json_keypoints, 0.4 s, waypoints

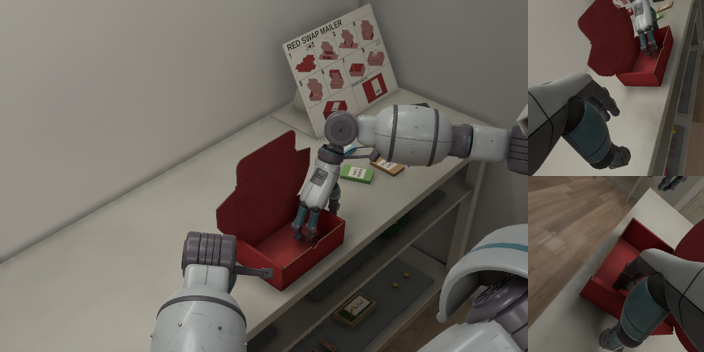R 717 -186 29, 1 -11 -99, -7 99 -11, 83, tips 21 6 153, 29 103 155, 6 117 154. L 636 222 147, 7 3 -100, -72 69 -3, 60, tips 21 -18 153, 30 -98 155, 6 -99 154. Base. Camera -90 835 1154, 56 -57 -60, -71 -70 0
{"right": {"points": [715.1, -173.2, 148.3, 720.3, -237.7, 34.8, 713.2, -135.2, 23.3], "thumb": [20.8, 6.4, 153.1], "index": [29.5, 103.4, 155.0], "middle": [6.3, 117.1, 154.1]}, "left": {"points": [628.0, 218.7, 267.1, 606.8, 249.7, 146.2, 665.0, 194.2, 148.5], "thumb": [21.1, -17.6, 153.2], "index": [30.1, -98.2, 154.7], "middle": [6.2, -98.8, 154.2]}, "base": [0.0, 0.0, 0.000]}

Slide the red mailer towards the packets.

{"right": {"points": [716.1, -171.5, 152.3, 720.4, -239.5, 40.9, 713.4, -137.6, 26.2], "thumb": [20.9, 6.5, 153.1], "index": [29.6, 108.3, 154.9], "middle": [4.8, 110.2, 156.7]}, "left": {"points": [629.3, 218.3, 266.3, 607.7, 249.5, 145.5, 666.4, 193.5, 147.7], "thumb": [21.2, -18.1, 153.1], "index": [30.1, -98.4, 154.7], "middle": [6.2, -98.6, 154.2]}}
